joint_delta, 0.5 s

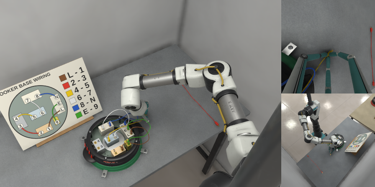R joints 93 32 -112 84 -110 81 1, 611 -224 14, 20 -39 -90, -57 -79 22, 7, tips 0 -9 199, 9 5 199, -8 5 199. Torso joints 362. Base. Camera -43 218 1127, 54 -34 -77, -52 -85 1

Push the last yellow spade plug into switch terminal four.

R483464502419519569613502t500498500i500500500m499500500 B500500500
